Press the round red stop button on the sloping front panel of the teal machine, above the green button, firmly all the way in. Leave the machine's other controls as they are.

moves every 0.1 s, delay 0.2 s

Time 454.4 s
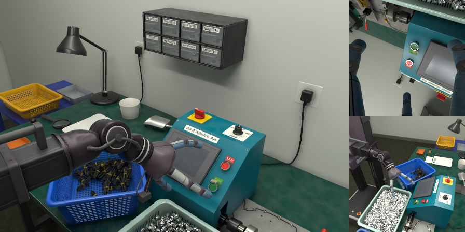C528 R510623395571564528458507591142t500418647i571541646m430541647e447583361

hold
hold
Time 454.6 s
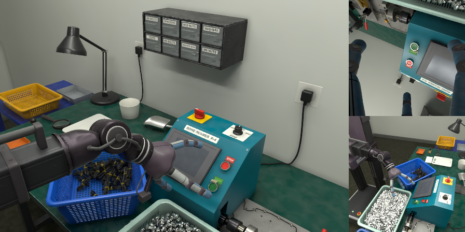C528 R510623395571564528458507591142t500418647i571541646m430541647e447583361

hold
hold
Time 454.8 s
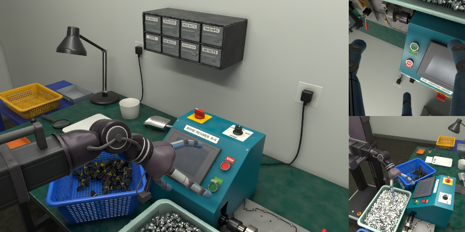C528 R510623395571564528458507591142t500418647i571541646m430541647e447583361

done
